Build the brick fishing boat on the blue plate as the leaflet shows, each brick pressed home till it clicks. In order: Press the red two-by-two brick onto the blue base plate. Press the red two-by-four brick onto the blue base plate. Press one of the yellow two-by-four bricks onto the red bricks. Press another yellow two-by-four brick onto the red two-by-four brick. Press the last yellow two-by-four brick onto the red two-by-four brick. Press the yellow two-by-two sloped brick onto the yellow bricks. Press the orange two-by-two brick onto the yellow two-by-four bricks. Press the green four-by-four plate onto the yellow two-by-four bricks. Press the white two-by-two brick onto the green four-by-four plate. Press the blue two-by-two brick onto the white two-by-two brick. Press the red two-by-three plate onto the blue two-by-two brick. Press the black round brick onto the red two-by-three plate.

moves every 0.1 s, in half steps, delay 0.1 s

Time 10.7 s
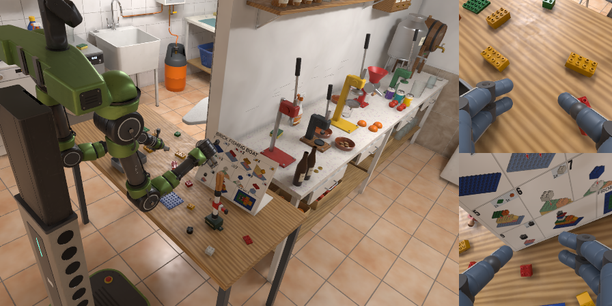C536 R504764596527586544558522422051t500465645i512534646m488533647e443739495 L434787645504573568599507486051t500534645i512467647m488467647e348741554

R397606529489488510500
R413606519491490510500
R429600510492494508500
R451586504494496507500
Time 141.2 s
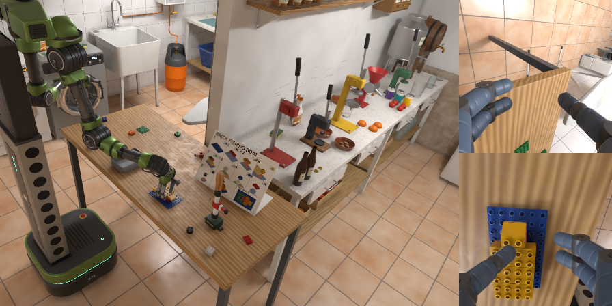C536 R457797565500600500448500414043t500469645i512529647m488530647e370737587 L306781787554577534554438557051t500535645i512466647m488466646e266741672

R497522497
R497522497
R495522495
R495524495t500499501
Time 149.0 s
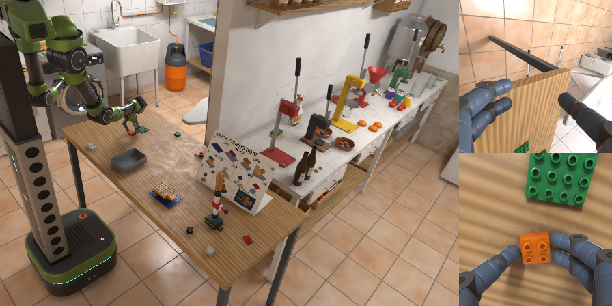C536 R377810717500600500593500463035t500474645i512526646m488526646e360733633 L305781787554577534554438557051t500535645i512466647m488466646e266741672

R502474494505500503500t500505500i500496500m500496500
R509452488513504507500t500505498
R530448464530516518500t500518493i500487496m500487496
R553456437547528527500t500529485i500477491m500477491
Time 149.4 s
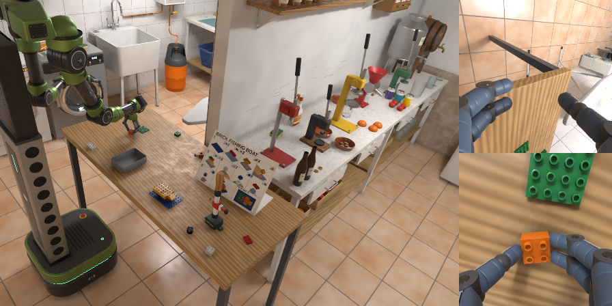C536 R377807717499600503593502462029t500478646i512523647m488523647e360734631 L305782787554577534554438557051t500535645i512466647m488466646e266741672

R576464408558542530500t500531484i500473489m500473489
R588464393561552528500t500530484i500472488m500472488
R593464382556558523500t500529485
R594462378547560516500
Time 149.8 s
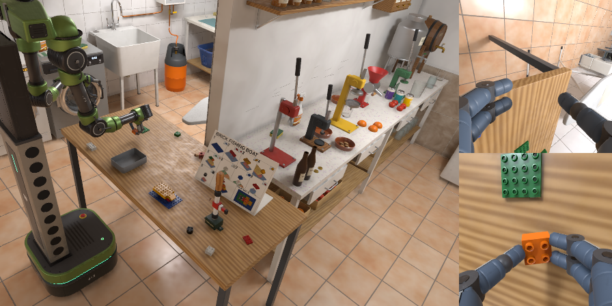C536 R386801707488595528583525451025t500481644i512523646m488523646e355740611 L305781787554577534554438557051t500535645i512466647m488466646e266741672

R592464375538562512500
R589464374530562510500
R587466372523562508500
R586468369516562508500
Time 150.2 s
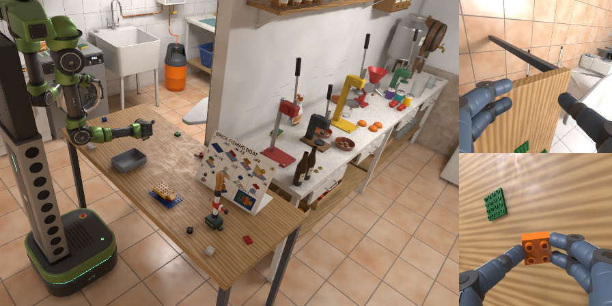C536 R404793685495581558557550434025t500481644i512523646m488523646e343741597 L305781787554577534554438557051t500535645i512466647m488466646e266741672

R582472368513560507500
R580474368509560506500
R578474365505558505500
R576476365500556506500
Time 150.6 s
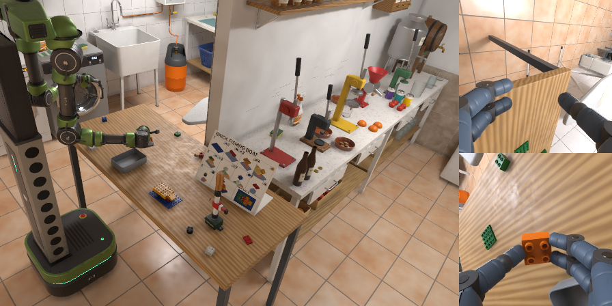C536 R418788664513576564529558424025t500481644i512523646m488523646e333740596 L306781787554577534554438557051t500535645i512466647m488466646e266741672

R575480362498554508500
R574484360496552509500
R570488357493550511500
R566492356490548514500
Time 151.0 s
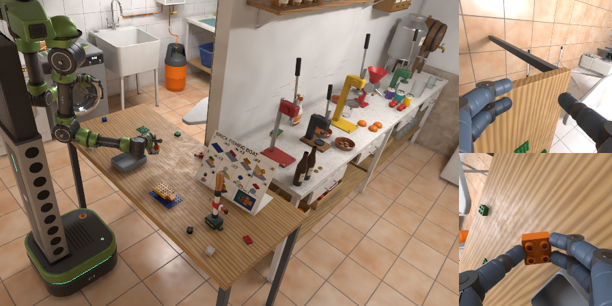C536 R431785641528577557502559420025t500481644i512523646m488523646e330740599 L305781787554577534554438557051t500535645i512466647m488466646e266741672

R563498355485546517500
R559504354482542522500
R559510352476538527500
R557516352473534534500
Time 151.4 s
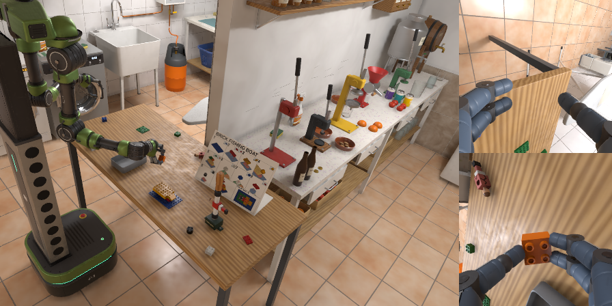C536 R441784620535582546479554419025t500481644i512523646m488523646e336741601 L306781787554577534554438557051t500535645i512466647m488466646e266741672

R559518354467532541500
R558520358463530546500
R553520369459530547500t500528486
R542524387460528543500
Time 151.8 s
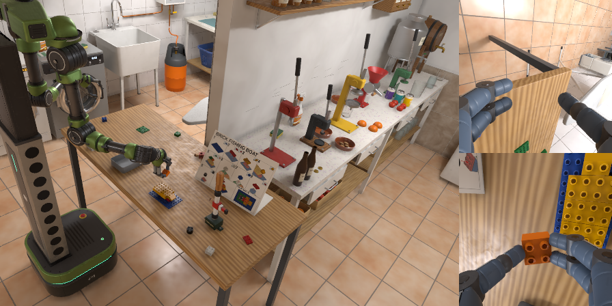C536 R451788592521595523451531418025t500481644i512523646m488523646e351741596 L306781787554577534554438557051t500535645i512466647m488466646e266741672

R526528418467520533500
R511530449478514519500
R500524475487506509500
R496516491
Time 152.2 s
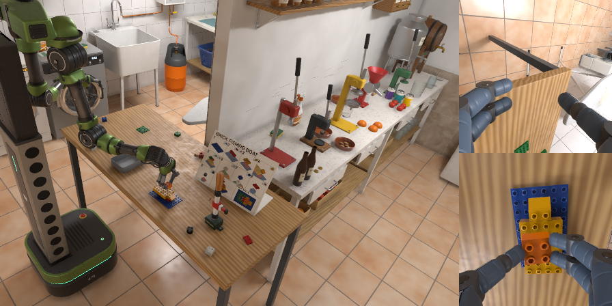C536 R457793576502600503437503423025t500481644i512523646m488523646e364739591 L306781787554577534554438557051t500535645i512466647m488466646e266741672

R497508497
R498504499
hold
hold
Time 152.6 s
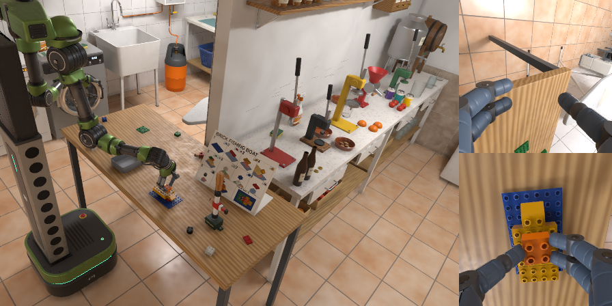C536 R456795575500600500436500423025t500481644i512523646m488523646e364739591 L306781787554577534554438557051t500535645i512466647m488466646e266741672

hold
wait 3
R496498501
hold
hold
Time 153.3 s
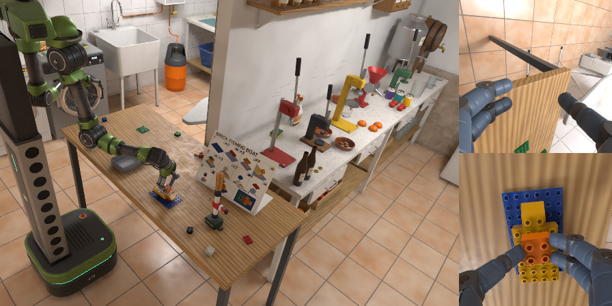C536 R456795575500600500436500423025t500481644i512523646m488523646e364739591 L306781787554577534554438557051t500535645i512466647m488466646e266741672

hold
R502506501493500502500
R504512501488500507500t500528487i500472487m500471487
R504512501488500507500
R502508501
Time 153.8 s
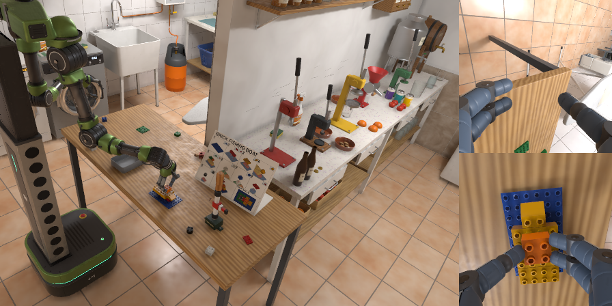C536 R456796575499600498436498423025t500481644i512523646m488523646e365739592 L306781787554577534554438557051t500535645i512466647m488466646e266741672

hold
R499502498
R496504499
R496508499
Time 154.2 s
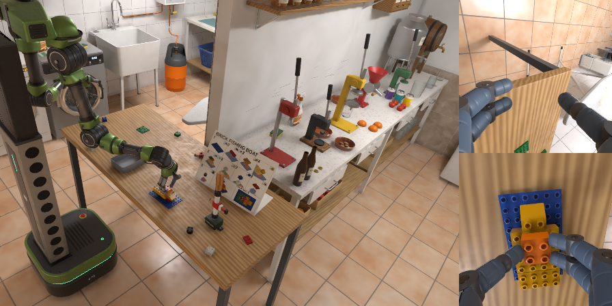C536 R457797575496600494436493423025t500480644i512522646m488522646e366739592 L306781787554577534554438557051t500535645i512466647m488466646e266741672

R498516499
R498522499
R498526499
R498528499
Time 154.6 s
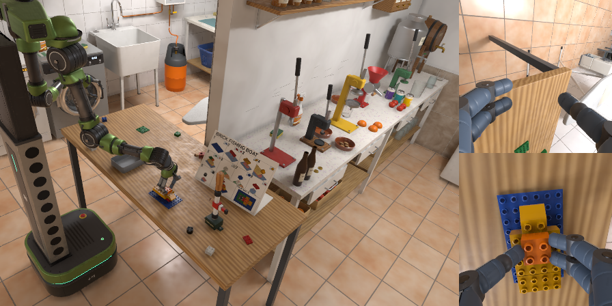C536 R457799575497600494436493423025t500480644i512522646m488522646e366738592 L306781787554577534554438557051t500535645i512466647m488466646e266741672

R498526499500500500500
R498524499t500530484i500474490m500474490
R498516499
R498508499
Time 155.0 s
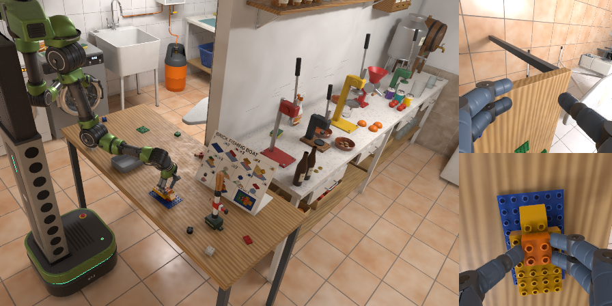C536 R457800575498600494436494423025t500481644i512523646m488522646e366738592 L305781787554577534554437557051t500535645i512466647m488466646e266741672

R498504499
R496500499
R496500499
hold
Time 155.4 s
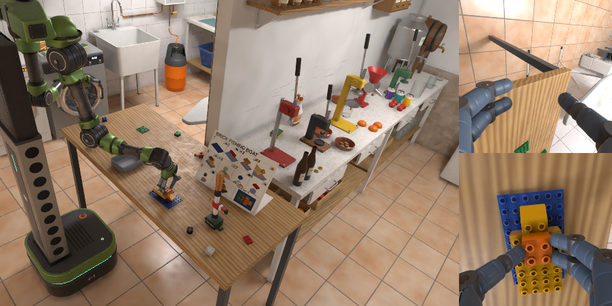C536 R457800575497600494436493423025t500481643i512523646m488523646e366739592 L306781787554577534554438557051t500535645i512466647m488466646e266741672

hold
R498498499t500523490i500479493m500479493
Rt500508497i500493498m500493498
Rt500499500i500501500m500501500
R498492499t500498500i500502500m500502500
R499470504501496496500t500497500i500503500m500503500
R496448514501488490500t500497500i500503500m500503500
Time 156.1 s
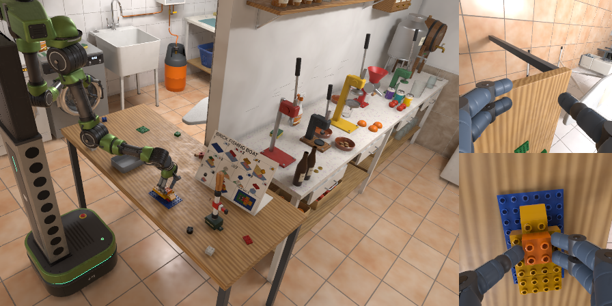C536 R457799575497600494436493423029t500479644i512525646m488525646e365739592 L306781787554577534554438557051t500535645i512466647m488466646e266741672

R487438542497474472500t500487501i500510500m500510500
R474442576493460455500
R459452609492452444500t500490501
R450462630493448440500t500495501i500503500m500503500
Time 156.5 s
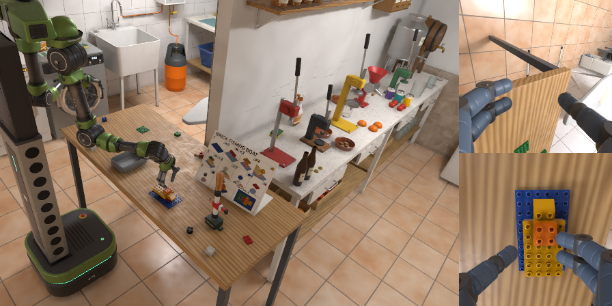C536 R456791581511599493446500416047t500469644i512533646m488533646e358740595 L306781787554577534554438557051t500535645i512466647m488466646e266741672

R445474641495448447500
R446484645498450454500
R448494646503450464500t500499500
R448504646506450470500
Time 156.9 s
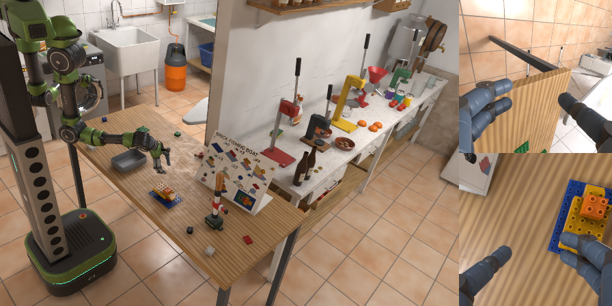C536 R449785604542590497474508404054t500464645i512535646m488535646e335741600 L305781787554577534554438557051t500535645i512466647m488466646e266741672

R446510643508450477500
R442514642509452482500
R440514642508452484500
R438516641507452487500
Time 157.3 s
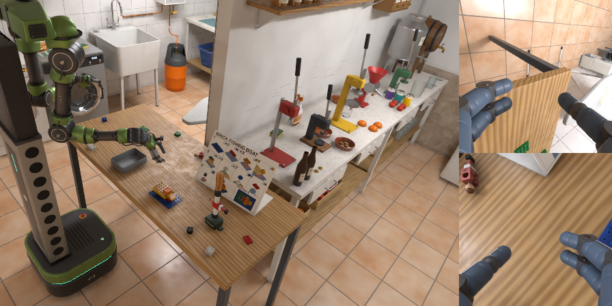C536 R440786629554583513504513401055t500463645i512535646m488535646e325739597 L306781787554577534554438557051t500535645i512466647m488466646e266741672

R438514641507452489500
R438512641506452493500
R438510641505452495500
R438508641503454497500
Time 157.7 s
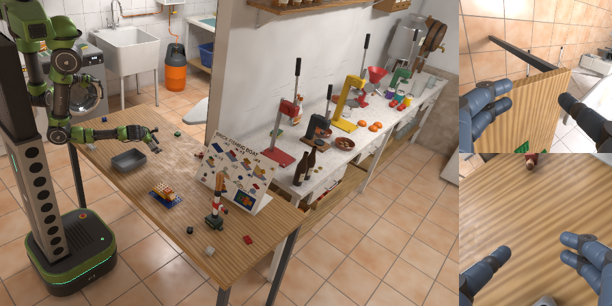C536 R430788654554579530532515406055t500463645i512535646m488535646e325739591 L305781787554577534554438557051t500535645i512466647m488466646e266741672

R435508640502456499500
R435508640500456500500
R433508640495458503500
R430510641490458506500
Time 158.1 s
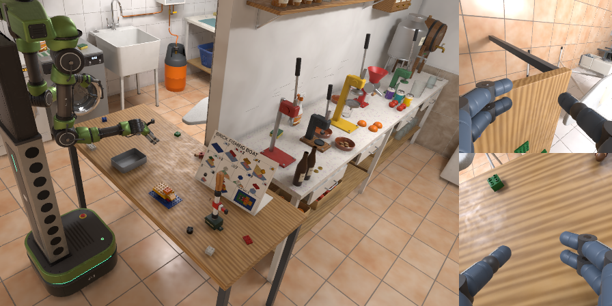C536 R420790678546577544555514417055t500463645i512535646m488535646e333740590 L306781787554577534554438557051t500535645i512466647m488466646e266741672

R430510641486460507500
R430512641481462508500
R428510640477466510500
R429508637474470512500
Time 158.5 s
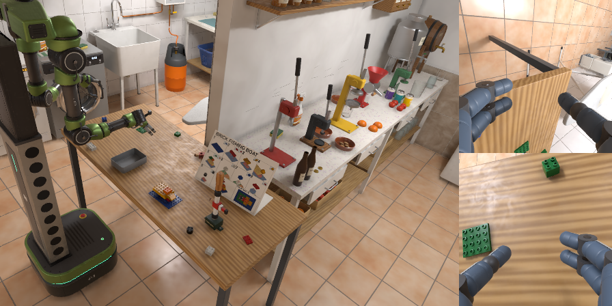C536 R408792702533582547572510431055t500463645i512535646m488535646e345741599 L306781787554577534554438557051t500535645i512466647m488466646e266741672

R430506624476478514500
R437506608481484516500
R448510580490490516500
R462514552498494514500
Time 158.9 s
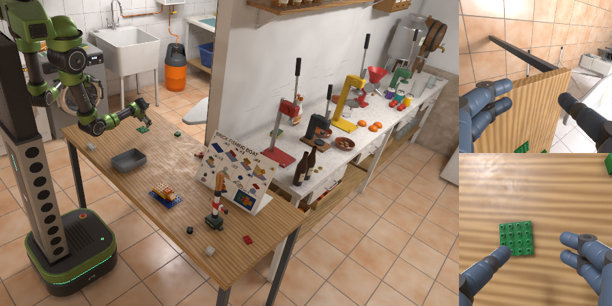C536 R396794724521590539580507441055t500463645i512535646m488535646e356739617 L306782787554577534554438557051t500535645i512466647m488466646e266741672

R477512525501498511500
R489506510
hold
hold
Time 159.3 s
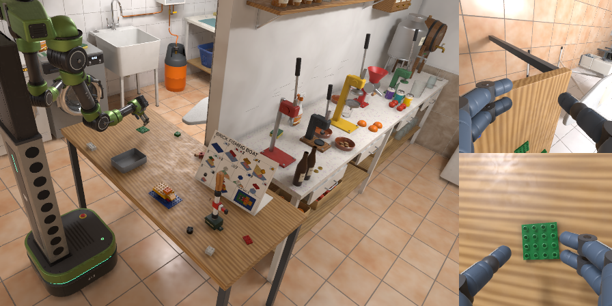C536 R391796730514592538581511443055t500463645i512535646m488535646e358737623 L305781787554577534554438557051t500535645i512466647m488466646e266741672

hold
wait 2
R503498497
hold
hold
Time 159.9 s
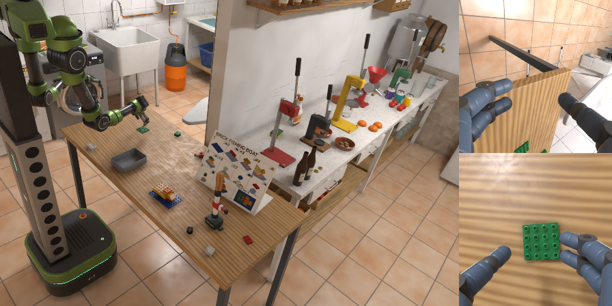C536 R391796731513591538581512443055t500463645i512535646m488535646e358737623 L305781787554577534554438557051t500535645i512466647m488466646e266741672

hold
hold
R499504502488500505500
R500510506473500509500
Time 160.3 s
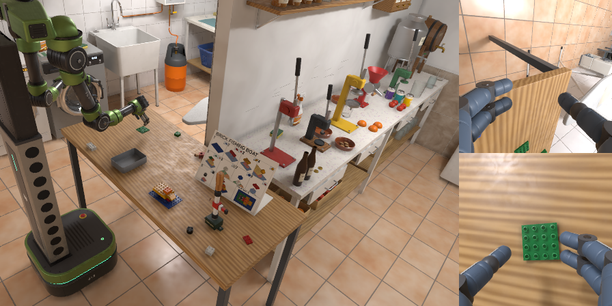C536 R392796731513592538581512443055t500463645i512535646m488535646e358737623 L305781787554577534554438557051t500535645i512466647m488466646e266741672

R503518511457500514500
R505528514448500517500
R503540511450498516500
R502550509459498514500
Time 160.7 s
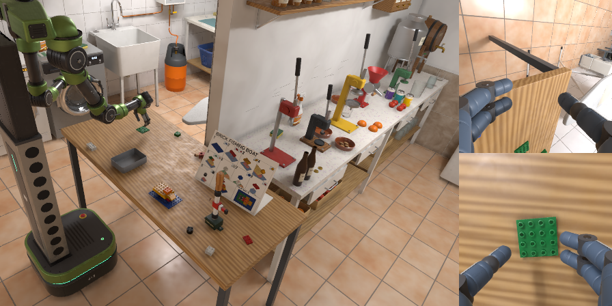C536 R392800732505599515580505441055t500463645i512535646m488535646e364732635 L305781787554577534554438557051t500535645i512466647m488466646e266741672

R499552502475500508500
R499546498
R498532493496500501500
hold
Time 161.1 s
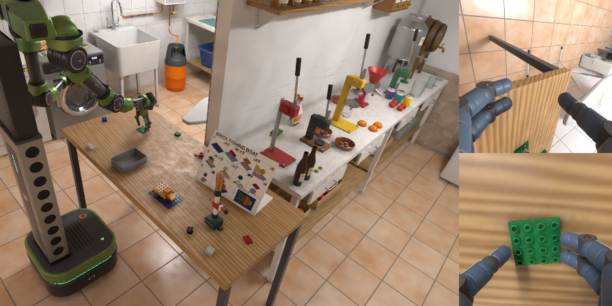C536 R392809733500600500580500441055t500463645i512535646m488535646e370722649 L305782787554577534554438557051t500535645i512466647m488466646e266741672

hold
hold
hold
R500498500t500504500i500496500m500496500
R500498500502500501500t500505500i500495500m500495500
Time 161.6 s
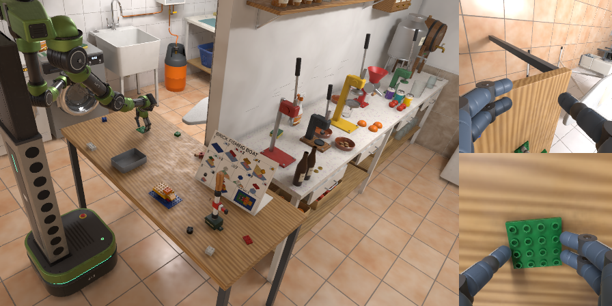C536 R392810733500600500581500441055t500463645i512535646m488535646e371721651 L305781787554577534554438557051t500535645i512466647m488466646e266741672

Rt500505500
Rt500505500i500495500m500495500
Rt500505500i500495500m500495500
Rt500505500i500495500m500495500
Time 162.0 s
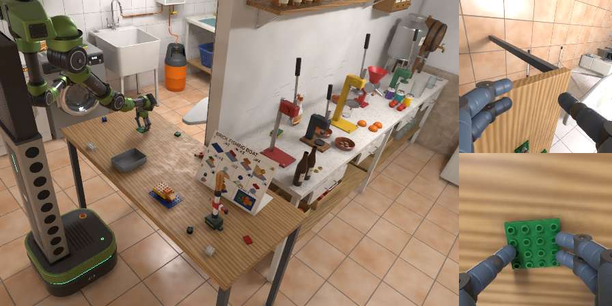C536 R392810733500600501581500441043t500469645i512530646m488530646e371721651 L305781787554577534554438557051t500535645i512466647m488466646e266741672

Rt500505500i500495500m500495500
Rt500500501i500495500m500501500
Rt500500499i500495500
Rt500505498i500497499m500497499
R499498496t500514495i500490497m500489497
R499496496t500523492i500484495m500483495
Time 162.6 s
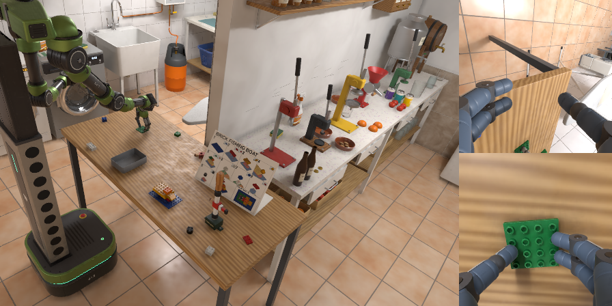C536 R392810733500600501581500441039t500471645i512526647m488528646e371721651 L305781787554577534554438557051t500535645i512466647m488466646e266741672

R501492496t500525491i500481494m500482495
R501486496501500502500
R504468493509502506500
R506454483518506511500
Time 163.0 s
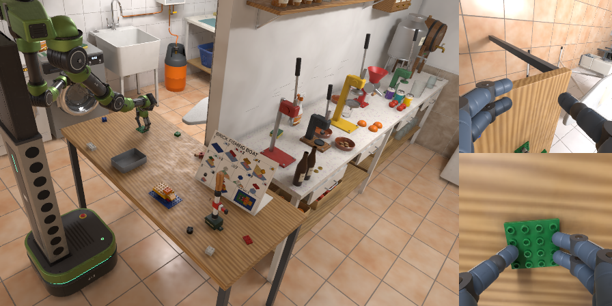C536 R392809733500600501581500441038t500472645i512527647m488527646e371722650 L305781787554577534554438557051t500535645i512466647m488466646e266741672

R522452454538516520500
R539458421554526531500
R556462387564538533500
R568462367563546529500
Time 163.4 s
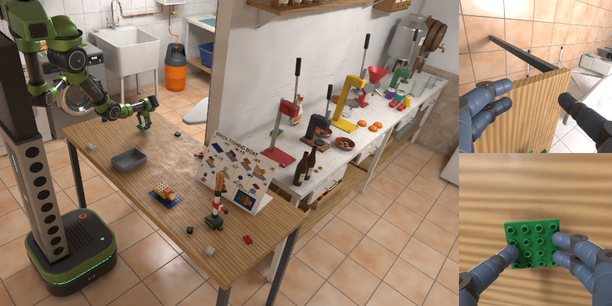C536 R395803728490598518575519437038t500472645i512527647m488527646e368731635 L305782787554577534554438557051t500535645i512466647m488466646e266741672

R571462355554550522500
R570464351545552518500
R568468350534552513500
R564472349526552511500
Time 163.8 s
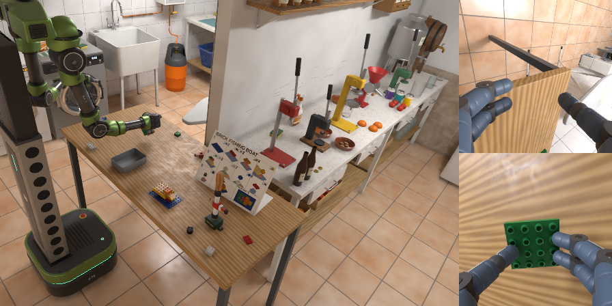C536 R406796705487584552552551431038t500472645i512527647m488527646e358739610 L306781787554577534554438556051t500535645i512466647m488466646e266741672

R560474348518552509500
R558474348512554509500
R557476345508554508500
R557478345504554509500
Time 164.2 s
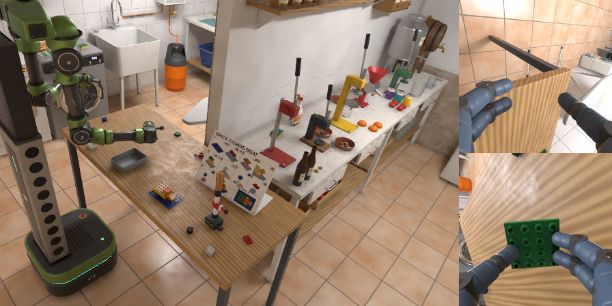C536 R416792684497577564530562427038t500472645i512527647m488527646e345741598 L305781787554577534554438557051t500535645i512466647m488466646e266741672

R555480345500554508500
R554480347496552507500
R550484346492552508500
R549486345487550511500
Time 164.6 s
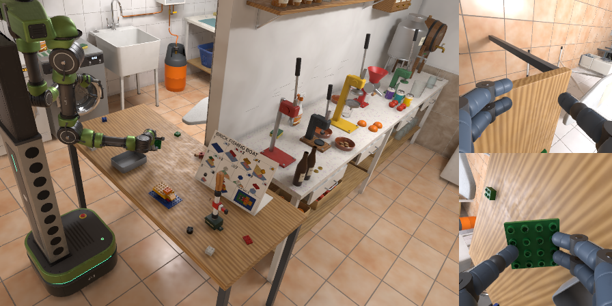C536 R427787655515576564500564423038t500472645i512527647m488527646e334740597 L306781787554577534554438557051t500535645i512466647m488466646e266741672

R545490342482548514500
R544492340477544517500
R542498339472540522500
R544500340466536526500
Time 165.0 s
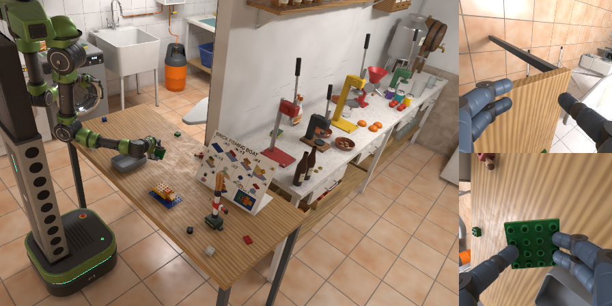C536 R435785629526582551474557422038t500472645i512527647m488527646e332740601 L306781787554577534554438557051t500535645i512466647m488466646e266741672

R545502342458532533500
R549502345453530539500
R546504355448530540500
R541508372451528539500
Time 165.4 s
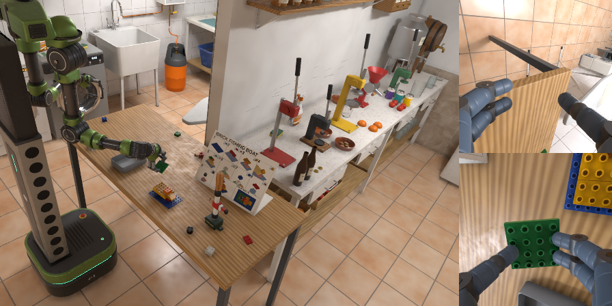C536 R442786603518594528452533419038t500472645i512527647m488527646e342741600 L306781787554577534554438557051t500535645i512466647m488466646e266741672

R527518406459522529500
R514526439472516520500
R502524468
R500516485
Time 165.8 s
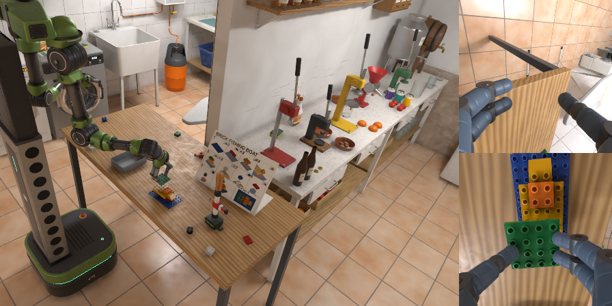C536 R447789585501600504437504422038t500472645i512527647m488527646e353741596 L306781787554577534554438557051t500535645i512466647m488466646e266741672

R497508495
R498504499
R498502499
hold
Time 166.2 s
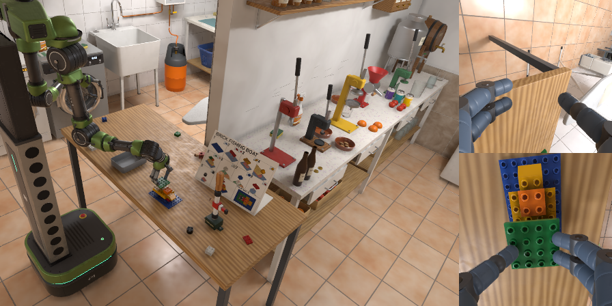C536 R447791583500600501436501423038t500472645i512527647m488527646e354741595 L306781787554577534554438557051t500535645i512466647m488466646e266741672

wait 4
R496498499
hold
hold
R496500499
hold
hold
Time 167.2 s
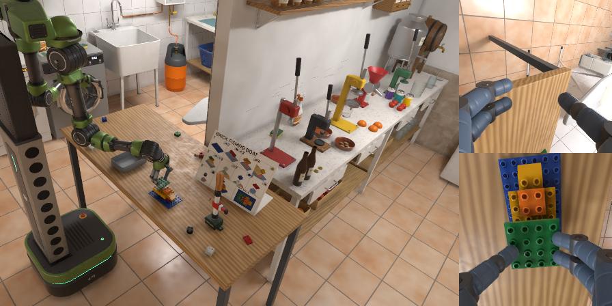C536 R447792583500600501436500423038t500472645i512527647m488527646e354741596 L306781787554577534554438557051t500535645i512466647m488466646e266741672

hold
R497498495498498501500
R498500493496496501500
hold
R497504497
R499512498
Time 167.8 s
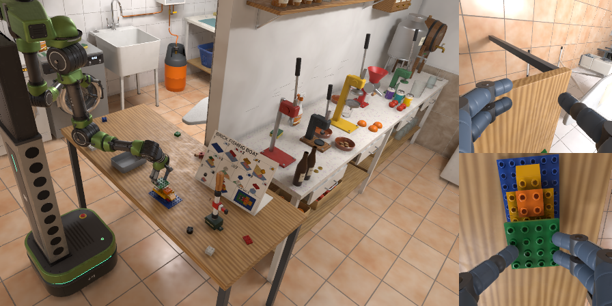C536 R447792582499600499437499422038t500472645i512527647m488527646e354741596 L306781787554577534554438557051t500535645i512466647m488466646e266741672

R499522498
R499526498
R499524498
R499518498
